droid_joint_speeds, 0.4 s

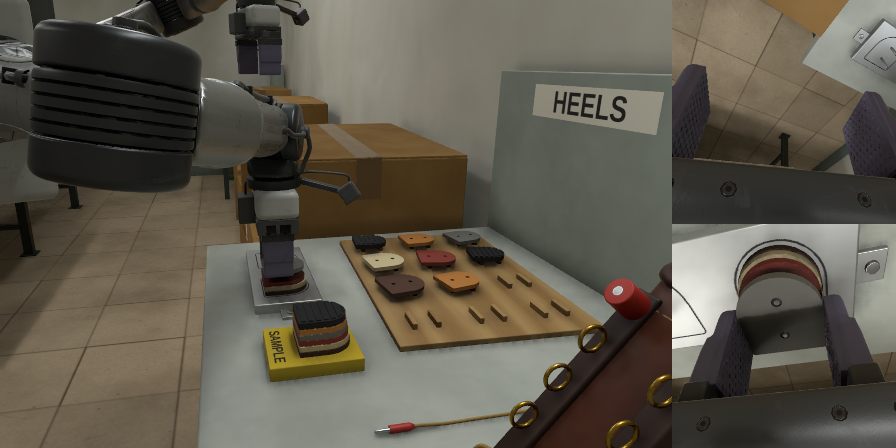R joints 100 83 -111 136 83 -82 72, 329 -362 834, 0 0 -100, -32 -95 1, 50. L joints 113 11 -86 93 113 -97 84, 447 -41 1083, 0 0 -100, 0 -100 0, 94. Torso joints 201. Base. Camera 63 -974 1091, 49 82 -30, 86 -51 0

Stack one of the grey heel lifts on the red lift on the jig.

[-0.05, -0.01, -0.02, -0.01, -0.06, 0.05, 0.01, 0.57, 0.00, 0.00, 0.00, 0.00, 0.00, 0.00, 0.00, 0.00, 0.000, 0.000, 0.000, 0.000]
